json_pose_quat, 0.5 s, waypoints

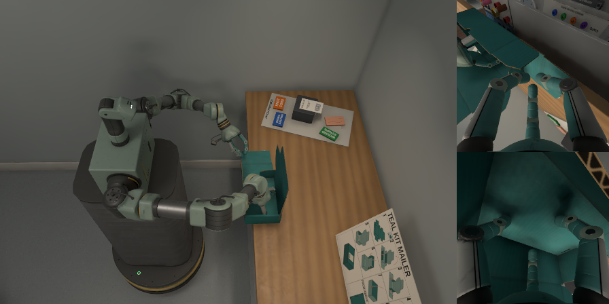R 587 -51 875, 21 17 -96, -15 98 14, 81, tips 0 -48 147, 42 24 147, -42 24 147. L 490 189 911, 53 -58 -62, -45 43 -78, 12, tips 0 14 147, 12 -7 147, -13 -7 147. Base. Camera 438 -803 2356, -1 57 -82, 100 1 0
{"right": {"position": [0.587, -0.051, 0.875], "rotation": [0.113, -0.065, 0.988, 0.079], "gripper": 0.081, "thumb": [0.000, -0.048, 0.147], "index": [0.042, 0.024, 0.147], "middle": [-0.042, 0.024, 0.147]}, "left": {"position": [0.490, 0.189, 0.911], "rotation": [0.147, -0.343, 0.832, -0.411], "gripper": 0.012, "thumb": [0.000, 0.014, 0.147], "index": [0.012, -0.007, 0.147], "middle": [-0.013, -0.007, 0.147]}, "base": [0.000, 0.000, 0.000]}

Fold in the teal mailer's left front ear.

{"right": {"position": [0.586, -0.054, 0.866], "rotation": [0.115, -0.065, 0.988, 0.078], "gripper": 0.086, "thumb": [0.000, -0.050, 0.147], "index": [0.049, 0.025, 0.147], "middle": [-0.042, 0.025, 0.146]}, "left": {"position": [0.467, 0.131, 0.881], "rotation": [0.182, -0.379, 0.818, -0.393]}}
